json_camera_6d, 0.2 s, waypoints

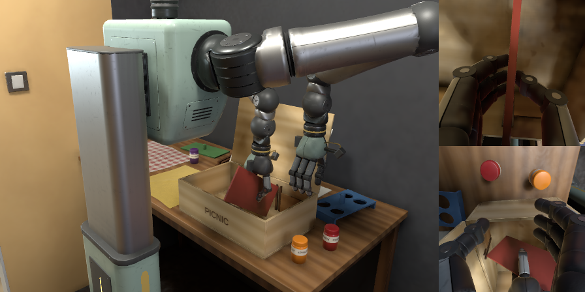R 258 109 1033, 0 95 31, -72 21 -66, 61, tips 0 -40 145, 23 38 147, 0 38 147, -23 38 147. L 121 160 1175, -5 94 33, 67 28 -69, 1, tips 0 9 145, 23 -10 147, 0 -10 146, -23 -9 146. Base. Camera 1437, 0 -95 -32
{"right": {"position": [0.258, 0.109, 1.033], "rotation": [0.690, 0.219, -0.690, -0.724, 0.213, -0.657], "gripper": 0.061, "thumb": [0.000, -0.040, 0.145], "index": [0.023, 0.038, 0.147], "middle": [0.000, 0.038, 0.147], "ring": [-0.023, 0.038, 0.147]}, "left": {"position": [0.121, 0.160, 1.175], "rotation": [0.739, -0.192, 0.646, 0.672, 0.277, -0.686], "gripper": 0.001, "thumb": [0.000, 0.009, 0.145], "index": [0.023, -0.010, 0.147], "middle": [0.000, -0.010, 0.146], "ring": [-0.023, -0.009, 0.146]}, "base": [0.000, 0.000, 0.000]}

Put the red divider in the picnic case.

{"right": {"position": [0.258, 0.109, 1.033], "rotation": [0.690, 0.218, -0.690, -0.724, 0.213, -0.656], "gripper": 0.061, "thumb": [0.000, -0.040, 0.145], "index": [0.023, 0.038, 0.147], "middle": [0.000, 0.038, 0.147], "ring": [-0.023, 0.038, 0.147]}, "left": {"position": [0.121, 0.160, 1.175], "rotation": [0.739, -0.193, 0.646, 0.672, 0.277, -0.687], "gripper": 0.006, "thumb": [0.000, 0.013, 0.145], "index": [0.023, -0.013, 0.147], "middle": [0.000, -0.012, 0.147], "ring": [-0.023, -0.012, 0.147]}, "base": [0.000, 0.000, 0.000]}
